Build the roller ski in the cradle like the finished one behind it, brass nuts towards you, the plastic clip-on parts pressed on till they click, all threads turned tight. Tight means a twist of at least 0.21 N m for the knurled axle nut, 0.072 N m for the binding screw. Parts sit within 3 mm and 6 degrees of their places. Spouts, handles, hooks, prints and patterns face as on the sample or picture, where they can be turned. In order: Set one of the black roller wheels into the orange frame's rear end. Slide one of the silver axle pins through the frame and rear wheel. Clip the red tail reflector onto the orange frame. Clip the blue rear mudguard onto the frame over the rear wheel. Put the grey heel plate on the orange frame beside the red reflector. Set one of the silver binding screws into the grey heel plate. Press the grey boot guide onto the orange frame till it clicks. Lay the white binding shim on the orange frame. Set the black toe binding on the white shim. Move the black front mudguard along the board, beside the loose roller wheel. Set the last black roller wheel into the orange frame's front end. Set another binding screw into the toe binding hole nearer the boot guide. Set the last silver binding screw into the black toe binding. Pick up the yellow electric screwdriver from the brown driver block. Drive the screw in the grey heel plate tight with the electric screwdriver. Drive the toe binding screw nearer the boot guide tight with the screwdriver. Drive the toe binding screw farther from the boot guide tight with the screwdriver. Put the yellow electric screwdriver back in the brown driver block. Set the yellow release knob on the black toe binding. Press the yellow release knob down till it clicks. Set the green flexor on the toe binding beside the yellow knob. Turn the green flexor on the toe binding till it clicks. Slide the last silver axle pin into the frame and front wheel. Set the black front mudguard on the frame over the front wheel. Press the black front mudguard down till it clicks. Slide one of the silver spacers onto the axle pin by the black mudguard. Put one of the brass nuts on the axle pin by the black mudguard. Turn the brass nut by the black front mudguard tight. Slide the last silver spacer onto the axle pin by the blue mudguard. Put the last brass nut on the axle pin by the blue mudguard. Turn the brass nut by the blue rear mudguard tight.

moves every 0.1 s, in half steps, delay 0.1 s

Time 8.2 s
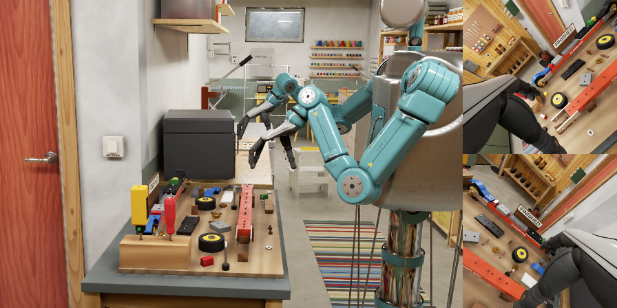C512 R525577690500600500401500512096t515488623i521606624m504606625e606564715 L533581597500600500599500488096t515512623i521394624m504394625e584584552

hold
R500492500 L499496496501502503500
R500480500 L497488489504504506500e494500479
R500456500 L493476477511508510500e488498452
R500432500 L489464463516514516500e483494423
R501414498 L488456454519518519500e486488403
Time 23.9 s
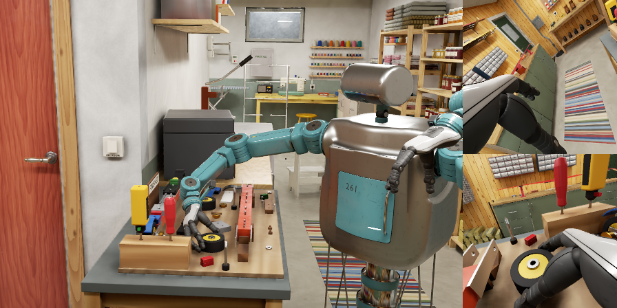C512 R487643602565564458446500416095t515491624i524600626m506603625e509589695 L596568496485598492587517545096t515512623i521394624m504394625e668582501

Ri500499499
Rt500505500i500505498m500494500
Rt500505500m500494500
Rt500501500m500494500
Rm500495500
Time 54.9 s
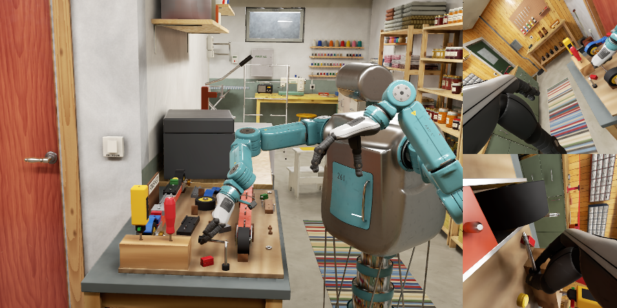C512 R483635587439579502497500400009t516529624i516561625m506545562e517581681 L565568534483598496596517521096t515512623i521394624m504394625e636582520

hold
R499498502500492494500
R497496503499486489500
R497496503499488491500
hold
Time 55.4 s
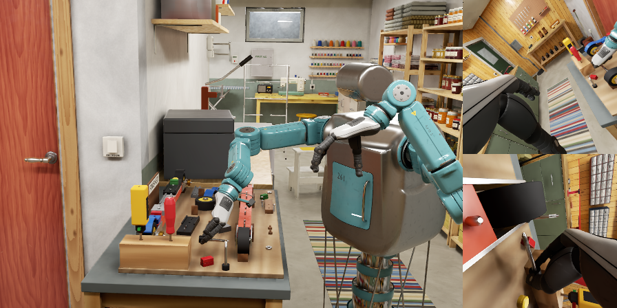C512 R483635588442581499502500400009t516529624i516561625m506545562e516580682 L565568534483598497596517521096t515512623i521394624m504394625e636582520

hold
hold
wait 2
R503500499
R505500497
R509500499
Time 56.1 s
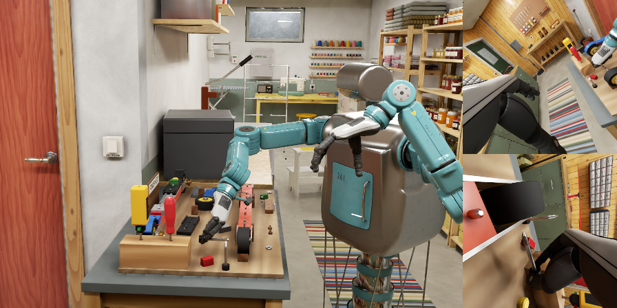C512 R483635588443582497504499400009t516529624i516561625m506545562e516579683 L565568534483599496596517521096t515512623i521394624m504394625e636582520

R513500500
R517500499
R520500498
R517500499
R513500500
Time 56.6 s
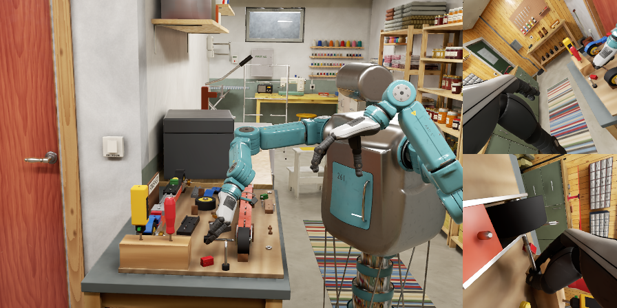C512 R487635587443582497504499400009t516529624i516561625m506545562e516580683 L565568534483598497596517521096t515512623i521394624m504394625e636582520

R511500499
hold
hold
hold
R504500499499502502500
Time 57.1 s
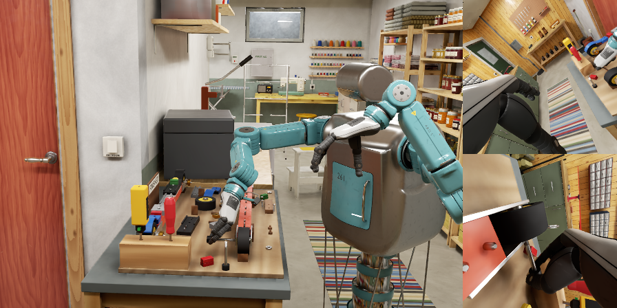C512 R488635587443582497504499400009t516529624i516561625m506545562e516580683 L565568534483598497596517521096t515512623i521394624m504394625e636582520

R509498499
R515498499501500504500
R519498500
R518500502501500504500e500496500
R512502502
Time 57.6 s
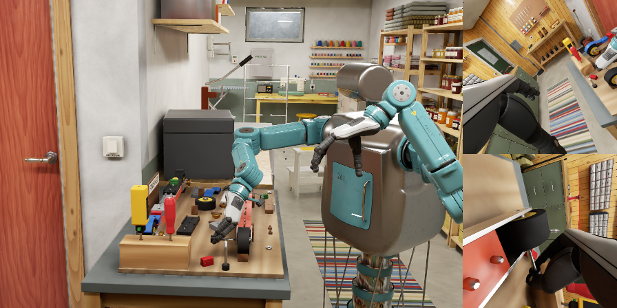C512 R492635587441581497504500400009t516529624i516561625m506545562e516580683 L565568534483598497596517521096t515512623i521394624m504394625e636582520

hold
R503504499
R501502496
R502500494
R504496495
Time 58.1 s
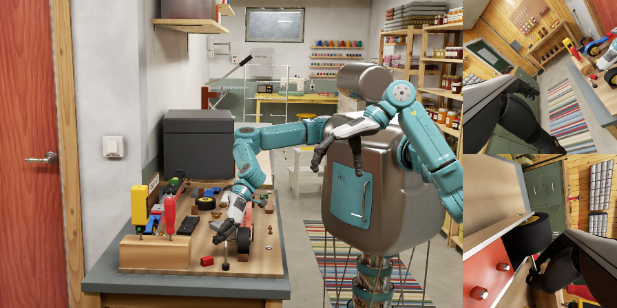C512 R493635587440580498504500400009t516529624i516561625m506545562e516580683 L565568534483599496596517521096t515512623i521394624m504394625e636582520

R504494499
R504492501
R501494504
R503498505
R503502505
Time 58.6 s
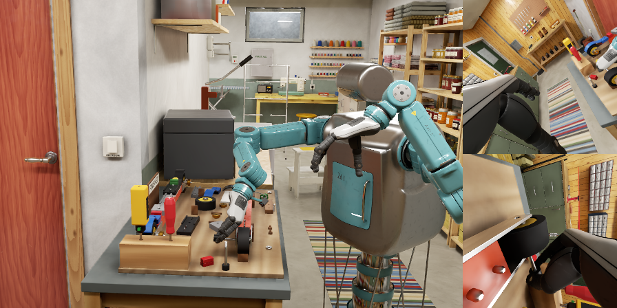C512 R494634587440580498504500400009t516529624i516561625m506545562e516580683 L565568534483598496596517521096t515512623i521394624m504394625e636582520

R503506503
R502506501
R503506499
R502502494
R502500494
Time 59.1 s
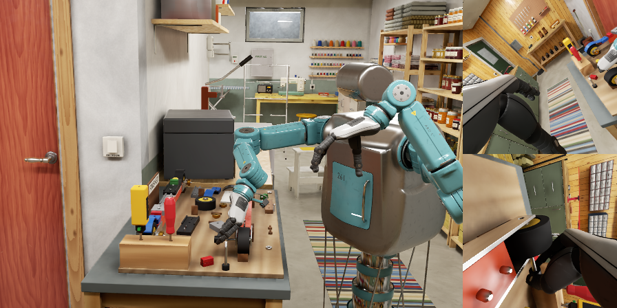C512 R494635587440580498504500400009t516529624i516561625m506545562e516580683 L565568534483599496596517521096t515512623i521394624m504394625e636582520

R502496494
R503496499
R502496501
R501498503
R501500503
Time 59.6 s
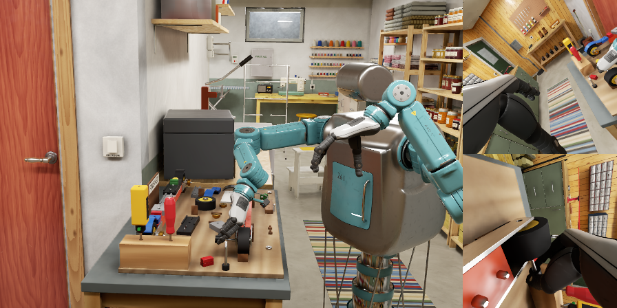C512 R495635586440580497504500400009t516529624i516561625m506545562e516580682 L565568534483598496596517521096t515512623i521394624m504394625e636582520

hold
hold
hold
R500500500501500496500
R500502500500500494500
hold
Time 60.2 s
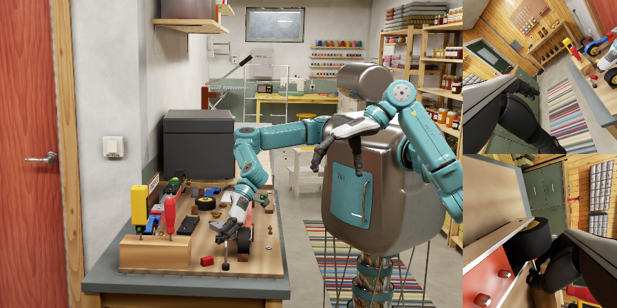C512 R495635587441581498504500400009t516529624i516561625m506545562e516580683 L565568534483598496596517521096t515512623i521394624m504394625e636582520

hold
hold
Rt500504499i500496499
Rt501500500i500499500
Rt500499500i500501500
Rt500498500i500502500
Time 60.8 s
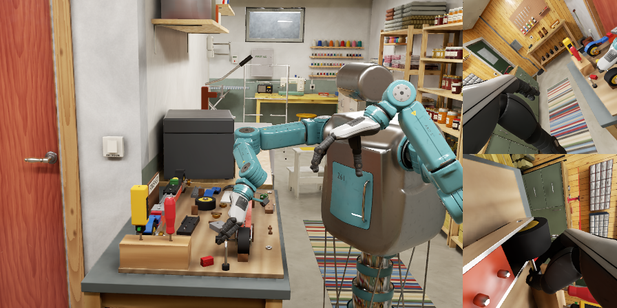C512 R495635587443582498504499400009t516528624i515561626m506545562e516580683 L565568534483598496596517521096t515512623i521394624m504394625e636582520

Rt500498500i500502500
Rt500497500i500503500
Rt500495500i500508500m500499504
Rt500497500
Rt499498500m500499508
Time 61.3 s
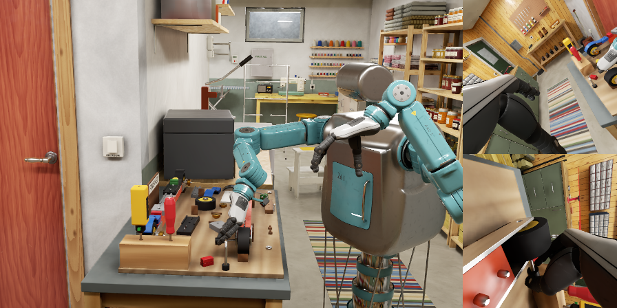C512 R495635587443582498504499400015t516525624i516565626m506545563e516580683 L565568534483598496596517521096t515512623i521394624m504394625e636582520

Rm500499507
R500500500499500497500m500500506
R497500501496500492500m500500504
R495500503494498487500
R492500504490498480500m500500502
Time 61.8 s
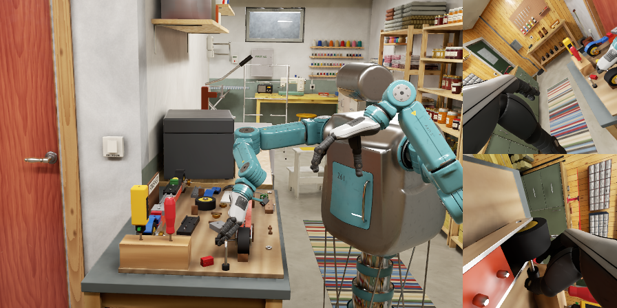C512 R495635587445583496504498400019t515523624i516571626m506543572e516580683 L565568534483598497596517521096t515512623i521394624m504394625e636582520

R492500504485500474500
R492500504482500471500
R491502503483500469500
R492502504485498470500
R491500503484498472500e498504518
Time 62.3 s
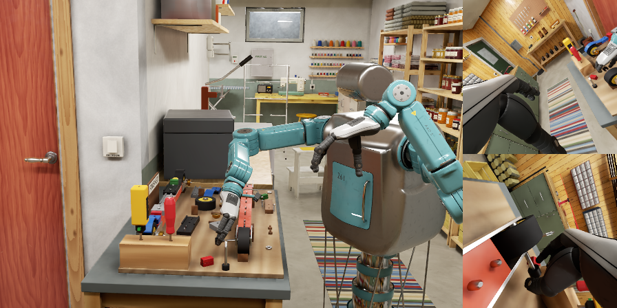C512 R494636587465592485502485401019t515523624i516571626m506543574e515582689 L565568534483598497596517521096t515512623i521394624m504394625e636582520

R491500503482500471500e499508516
R490502505482500471500
R492502506484500472500
R494502504487498477500
R496502501491498482500
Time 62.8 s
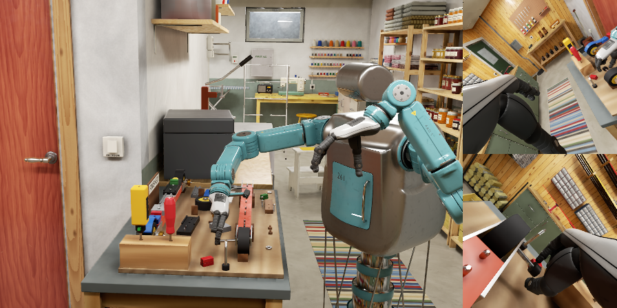C512 R492636588490595470497470405019t515523624i516571626m506543574e515586693 L565568534483598497596517521096t515512623i521394624m504394625e636582520

R497502501495500490500
hold
hold
hold
Rt500505500i499494500
hold
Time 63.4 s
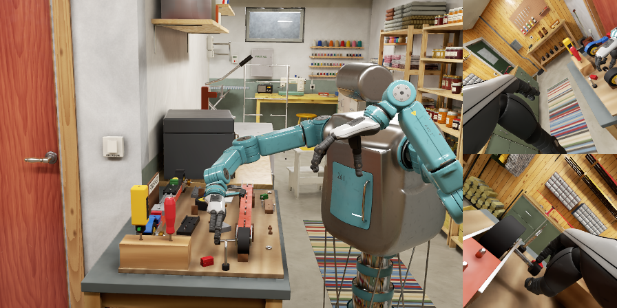C512 R492636588498594466495466406019t515523624i516571626m506543574e516590694 L565568534483598496596517521096t515512623i521394624m504394625e636582520

Ri500494500
Rt500504500i501493499
Rt500504500i501493500
Rt500504500
Rt500503499i500497499
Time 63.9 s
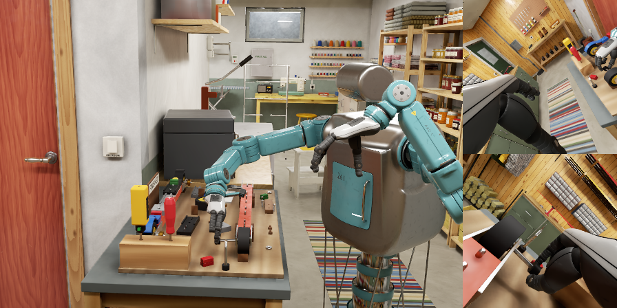C512 R492636588498594466495466406009t515528624i516563626m506543574e516590694 L565568534483598496596517521096t515512623i521394624m504394625e636582520

Rt501510497i502489496m500500498
Rt502518494i503482493m500500497
Rt502520493i503481492
Rt502521493i503480492m500500497
Rm500500497
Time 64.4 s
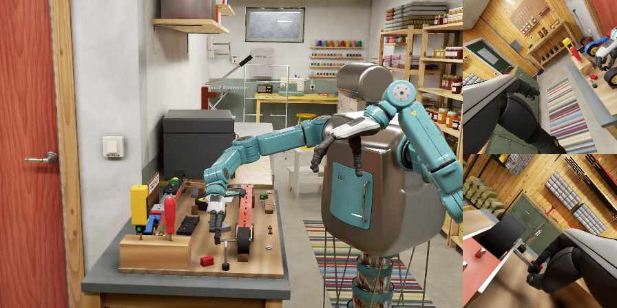C512 R492636588498594466495466406007t516530624i516561625m506543572e516590694 L565568534483599496596517521096t515512623i521394624m504394625e636582520

Rm500500497
Rm500500497
hold
Rm500500497
hold
R500498500m500500497
R500496500
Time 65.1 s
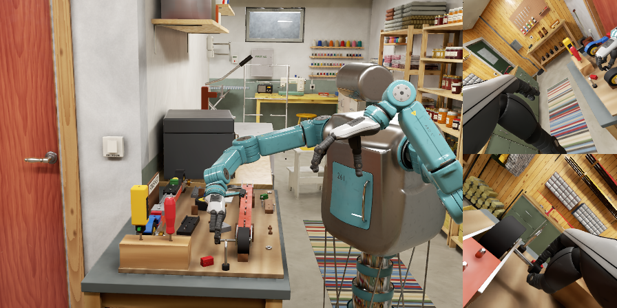C512 R492636588498594466495466406007t516530624i516560625m507544566e516590694 L565568534483598496596517521096t515512623i521394624m504394625e636582520

R503494499
R506494500m500501498
R511496499
R515498499
R517500499
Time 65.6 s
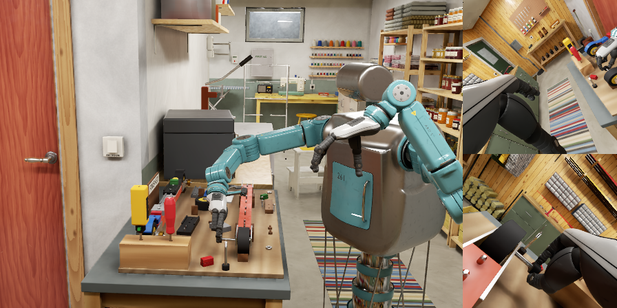C512 R494635588498594466495466406007t515530624i516560625m507545563e516589694 L565568534483598496596517521096t515512623i521394624m504394625e636582520

R517502499
R513502500
R509500499
hold
hold
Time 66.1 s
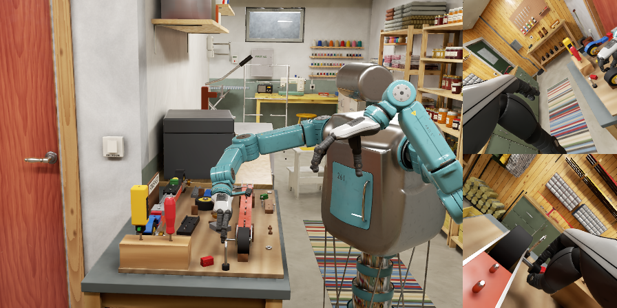C512 R497635587498594466495466406007t515530624i516560625m507545563e516588695 L565568534483599497596517521096t515512623i521394624m504394625e636582520

hold
R504500501
R508500501
R513500500
R517500499
R517502499e497490501
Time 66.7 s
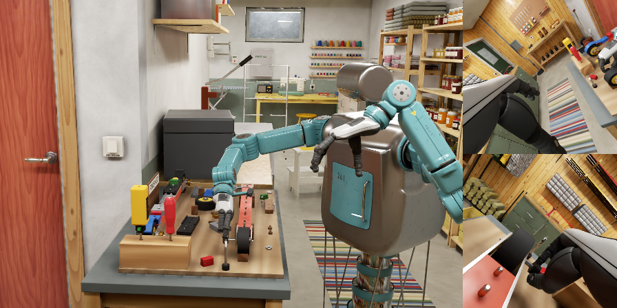C512 R499635587498594466495466406007t515530624i516560625m507545563e515588695 L565568534483599497596517521096t515512623i521394624m504394625e636582520

R513502500
R508502501
hold
R503498499
R504494499
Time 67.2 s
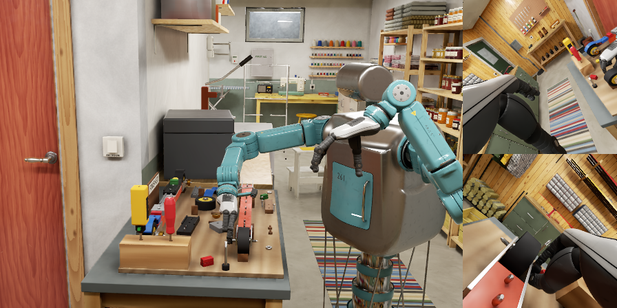C512 R501636587498594466495466406007t515530624i516560625m507545563e515587696 L565568534483599497596517521096t515512623i521394624m504394625e636582520

hold
R501498503
R501502503
R501504503
R500502500
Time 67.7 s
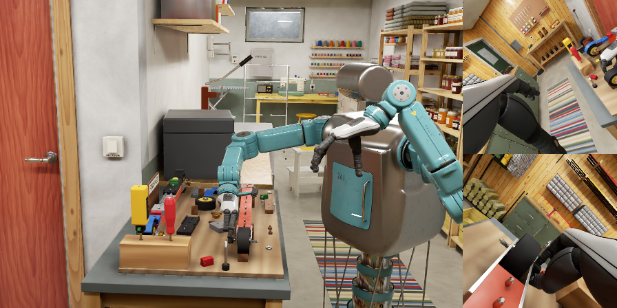C512 R502635587498594466495466406007t515530624i516560625m507545563e515586696 L565568534483599497596517521096t515512623i521394624m504394625e636582520

R501498498
hold
R502498501
R501500503
R501500504
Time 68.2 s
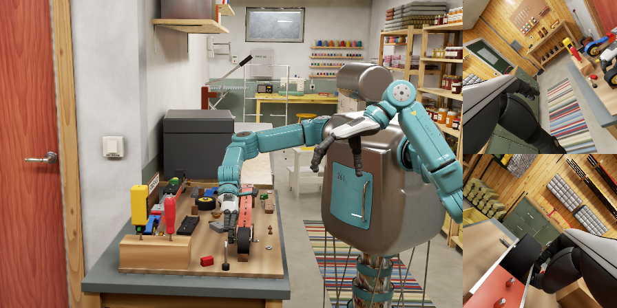C512 R502635587498594466495466406007t515531624i516560625m507545563e515586696 L565568534483599497596517521096t515512623i521394624m504394625e636582520

R502500501
R503500497
R505500497
R504500499
R506500500
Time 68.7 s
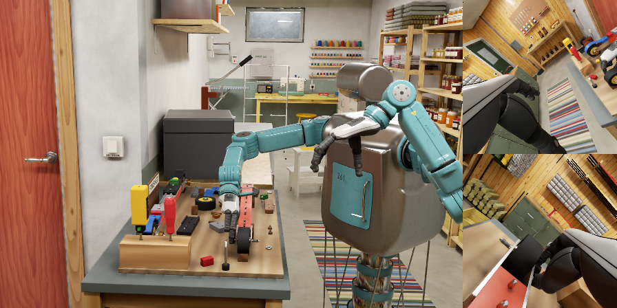C512 R503635587498594466495466406007t515531624i516560625m507545563e515586696 L565568534483598496596517521096t515512623i521394624m504394625e636582520

R506498502
hold
hold
Rt502515496i502485495
Rt501505499i501495499
Rt500499500i500501500
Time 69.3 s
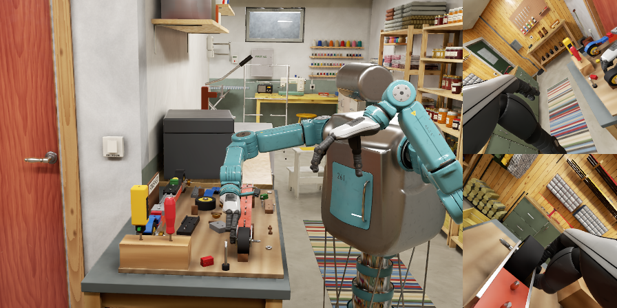C512 R503635587498594466495466406007t514530624i515561625m507545563e515586696 L565568534483599497596517521096t515512623i521394624m504394625e636582520

Rt500499500i500501500
Rt500498500i500501500
Rt501498500i500502500
Rt501494500i500506500m500500502
Rt501491500i500509499
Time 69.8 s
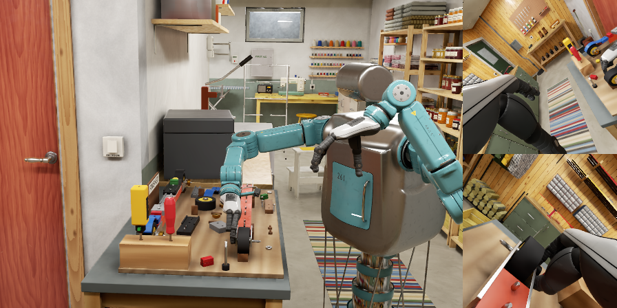C512 R504635587498594466495466406011t514528624i515564626m507545563e515586696 L565568534483598497596517521096t515512623i521394624m504394625e636582520

Rt502490500i500507500m500499507
Rt502492500m500500506
Rt502495500m500500506
Rt502497500m499500505
hold
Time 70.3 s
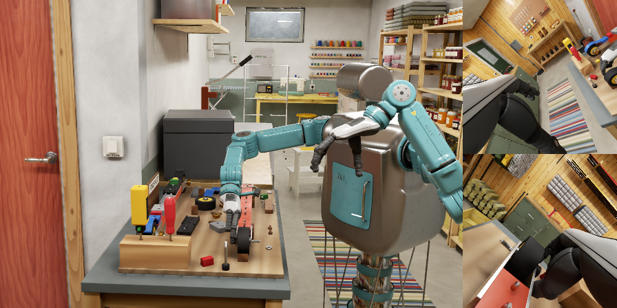C512 R504635587498594466495466406026t514517624i515572626m507544571e515586696 L565568534483599497596517521096t515512623i521394624m504394625e636582520

Rt502499501
Rt502500501m500500501
Rt502501501m500500501
Rt502502500
Rt503503500 Li501500500
Li502500500m501500500
Rt502503500 Lm502500500
Rt502503500 Li502500500
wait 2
Rt502502500
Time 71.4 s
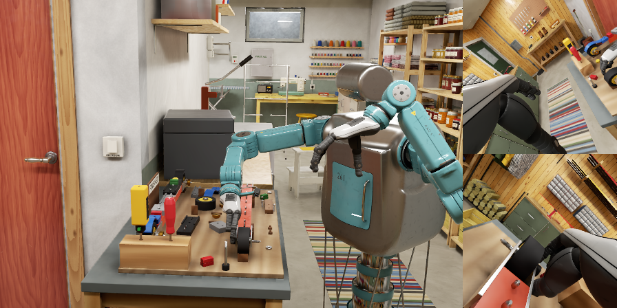C512 R504635587498594466495466406023t515520625i515572626m506544574e515586696 L565568534483599496596517521096t515512623i524395624m506394625e636582520

Rt502502500
R501496498 L495504503t500495501i500508501m500506500
R496488499 L483512507500498500500t500490501i500514501m500511500e504494499
R492472504 L465528518501496498500t500489501i500514501m500512500e494496500
R488456511500504500500 L445544526501492496500t500487500i500511500m500512500
R484446530503508499500t499500500 L427558535502492494500t500488500i500511500m500512500
R483438553503514499500 L418562538501492496500t500488500i500511500m500512500
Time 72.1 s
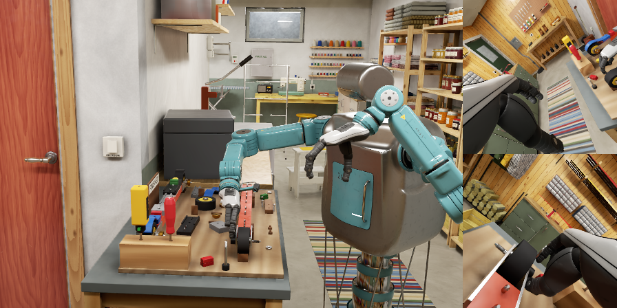C512 R503630588498594466494466406021t517521625i515572626m506544574e514584698 L559574537485599496596516524077t515500624i524410626m506406625e633582520

R489436572503518499500e498452571 L417564540501490496500t500487500i500511500m500512500
R493436584505522497500t499500500 L417564540503490497500t500490500i500505500m500506500
R494438589506524496500 L417564540503490497500t500496500i500504500m500505500
R494436589505524497500 L418564538501490496500t500497500m500504500
R493436590505524497500 L420562537501492496500t500498500i500503500m500503500
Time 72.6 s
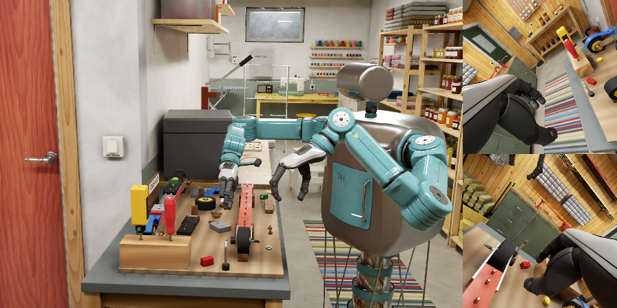C512 R499613607494595470478469408021t516521625i515572626m506544574e515573716 L537591547489599498594511533048t515484624i524422626m506420625e615589527

R493436590505524497500 L426558535501492496500t501487498i499507498m500507498
R493440586508522496500 L431554532501492496500t500498500i500501500m500501500
R493444580507522498500e529470560 L435550531501492498500t500501500i500498500
R495448574505520497500e529470552 L438548528501494498500t499506501
R496450570505518497500e527480545 L440546529501494498500
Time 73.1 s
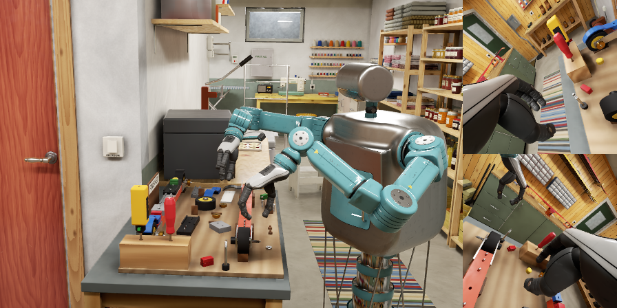C512 R497597630490597476458474413021t515522625i515572626m506544574e522565735 L518606557494600498591506540039t516479624i524426625m506425625e600594537

R495452568505518497500e527488545 L438548528501492498500
R493452565505518497500 L436548529501492498500
R495452566503518497500 L438548530501494498500
R495454568505518497500 L440548529501494496500
R495452568505518497500 L440548529501492496500
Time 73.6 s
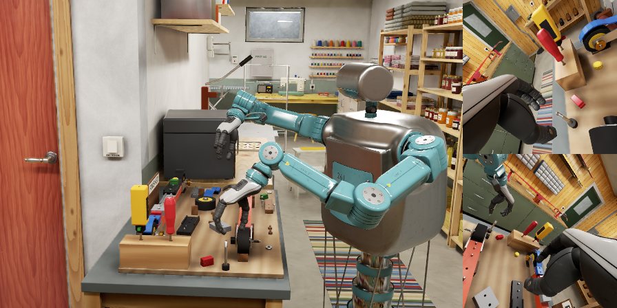C512 R496584649488597481443478421021t515522625i515572626m506544574e529561746 L501619564497600499589503546044t515483625i524424625m506424625e588596549

R493452567504518499500 L438546528501492498500
R493454565504518499500 L446546524503494499500
R494454563503516497500 L458544520
R496462551503514497500 L473538510500498500500
R499474535503510499500 L488526504
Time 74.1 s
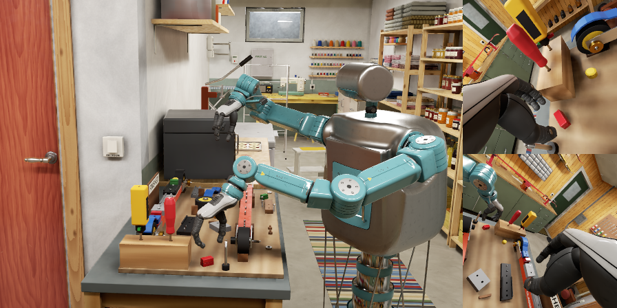C512 R495572666487598486431481430021t515522625i515572626m506544574e535560753 L487631571500600500586500550044t515483625i524424625m506424625e578594565

R499486521502506501500 L496514501
L500506500
L500502500
hold
hold
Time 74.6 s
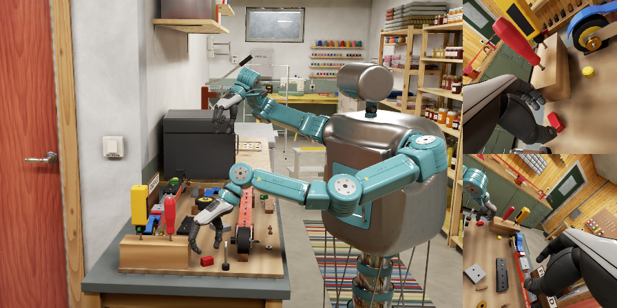C512 R494568672487598488427482434021t515522625i515572626m506544574e537560755 L485635572500600500586500551044t515483625i524424625m506424625e577595567

hold
hold
R499500497
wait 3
L500504500500498500500
L501512498
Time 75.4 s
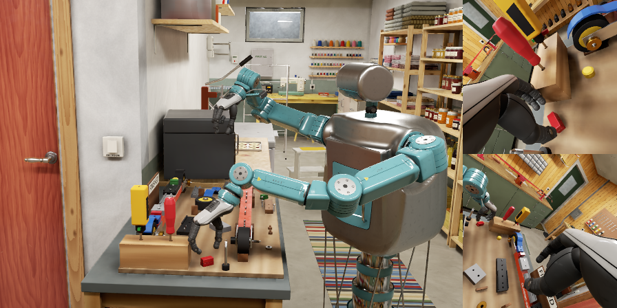C512 R494568671487598488427482434021t515522625i515572626m506544574e537560755 L485635572500600500586500551044t515483625i524424625m506424625e577595567

L500522500
L499528497
L500530500
L500528500
L500522500
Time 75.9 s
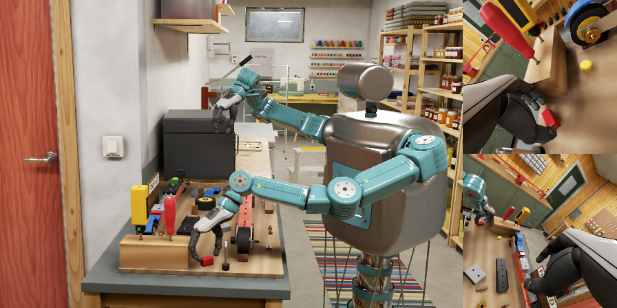C512 R494568671487598488427482434021t515522625i515572626m506544574e537560755 L485641572500600500586500552044t515483625i524424625m506424625e578597568

L500514500
hold
hold
Lt500496500i500503500m501503500
Lt500494500i500505500m501505500
Lt500494500
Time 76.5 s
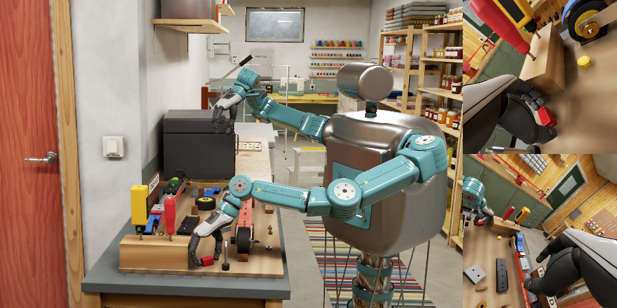C512 R494568671487598488427482434021t515522625i515572626m506544574e537560755 L485644572500600500586500552043t515482625i524424625m506425625e578599569

Lt500495500i500505500m500505500
Lt500495500i500505500m500505500
Lt500500499i500505500m500505500
Lt500493498i500503499m499503499
Lt502478493i499509497m499509496
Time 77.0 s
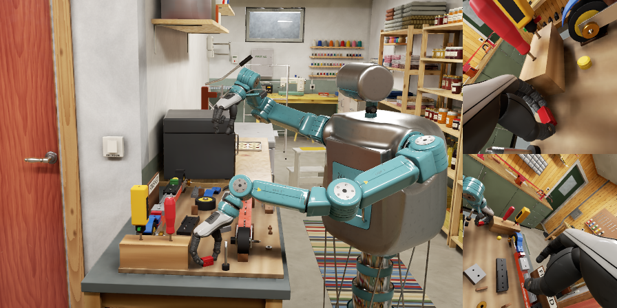C512 R494568671487598488427482434021t515522625i515572626m506544574e537560755 L485643572500600500586500552032t515478625i524431626m507432626e578599569

Lt504464487i498514495m499514493
Lt504462485i498517495m499517493
Li498518495m499517493
hold
Li498518494
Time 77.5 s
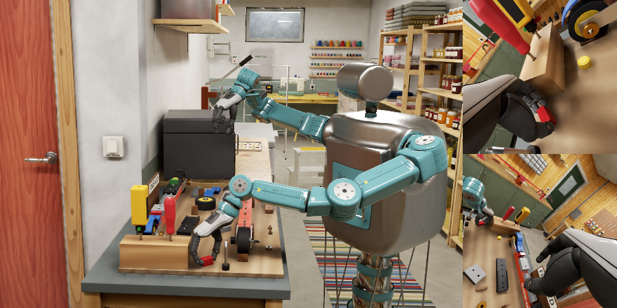C512 R494568671487598488427482434021t515522625i515572626m506544574e537560755 L485644572500600500586500552028t515474624i524431625m506432625e578599569

hold
hold
L500492500
L500480500
L499458502
